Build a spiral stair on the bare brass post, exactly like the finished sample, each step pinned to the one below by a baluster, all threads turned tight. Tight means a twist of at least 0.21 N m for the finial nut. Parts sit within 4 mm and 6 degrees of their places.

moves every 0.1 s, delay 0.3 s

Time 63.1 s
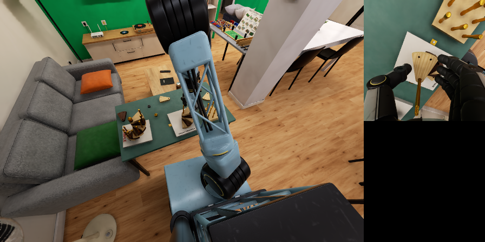C556 R511682407500600499573499431062t500456675i530540678m500542678r470540678e495523337

R508494523500502500500t500491500i500509500m500509500r500509500
R514499541500504500500t500489500i500511500m500511500r500511500
R518505556500506500500t500488500i500512500m500512500r500512500
R521510564500506500500t500487500i500512500m500512500r500512500
R521512565501506501500
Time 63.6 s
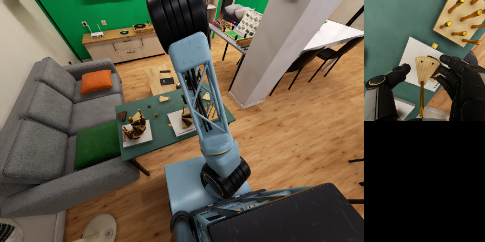C556 R513680414500600499571499430072t500451676i530547678m500547678r470547678e495524339

R521513564501507501500
R521514564501507500500
R521516564501506500500
R521516564502506500500
R521517564502507501500
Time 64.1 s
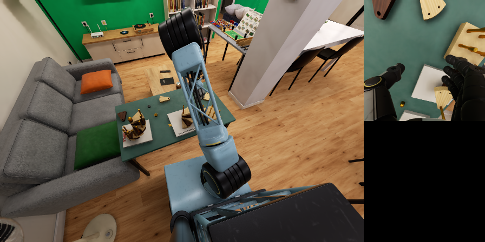C556 R523686446500600498563498422099t500438676i530560678m500560678r470560678e496541361

R520518563502507501500
R519518559502506500500
R518517556502505500500
R515515547502504501500
R512514537502504501500
